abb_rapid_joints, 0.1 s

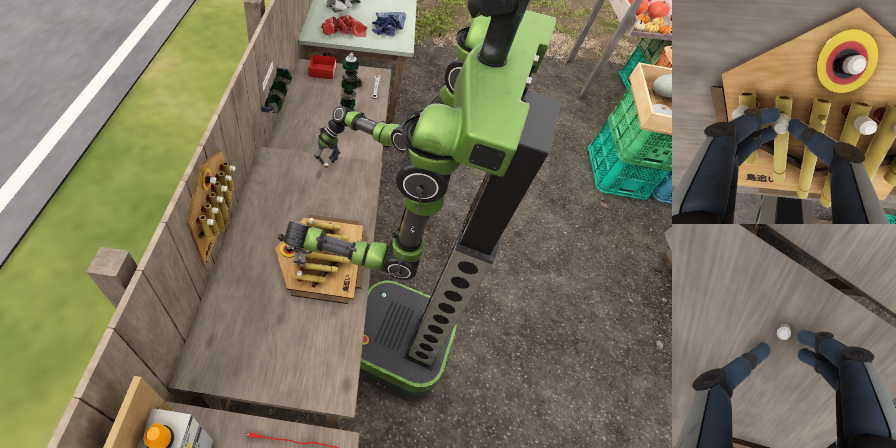R joints 20 20 59 41 -69 97, 590 -333 849, 1 0 -100, -63 -78 0, 30, tips 0 -24 146, 12 23 147, -12 23 147. L joints 7 -7 97 37 -85 97, 431 206 877, -1 5 -100, 27 -96 -6, 8, tips 0 12 144, 12 -13 146, -12 -14 146. Torso joints 773. Base. Camera -8 969 2225, 23 -57 -79, -90 -43 4
T_ROB_R: MoveAbsJ [19.8,19.9,59.1,40.8,-69.1,97.2], vmax, fine, tool0;
T_ROB_R: g_MoveTo 29.5;
T_ROB_R: Set_thumb [0.0,-23.9,145.6];
T_ROB_R: Set_index [11.5,22.8,147.1];
T_ROB_R: Set_middle [-11.5,22.7,147.0];
T_ROB_L: MoveAbsJ [7.2,-6.9,97.5,36.5,-85.2,97.2], vmax, fine, tool0;
T_ROB_L: g_MoveTo 8.1;
T_ROB_L: Set_thumb [0.0,12.1,143.6];
T_ROB_L: Set_index [11.5,-12.7,145.6];
T_ROB_L: Set_middle [-11.5,-13.5,145.8];
Set_torso [773.4];
Set_base [0.0,0.0,0.0];

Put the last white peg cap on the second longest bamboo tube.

T_ROB_R: MoveAbsJ [19.6,23.1,50.4,41.9,-65.1,93.8], vmax, fine, tool0;
T_ROB_R: Set_thumb [0.0,-24.0,145.5];
T_ROB_R: Set_index [11.5,22.9,147.0];
T_ROB_R: Set_middle [-11.5,22.8,147.0];
T_ROB_L: MoveAbsJ [7.1,-6.5,96.2,36.6,-84.4,96.7], vmax, fine, tool0;
T_ROB_L: g_MoveTo 0.0;
T_ROB_L: Set_thumb [0.0,0.4,138.6];
T_ROB_L: Set_index [11.5,-2.2,141.6];
T_ROB_L: Set_middle [-11.5,-1.6,140.8];
Set_base [-0.1,0.1,0.0];
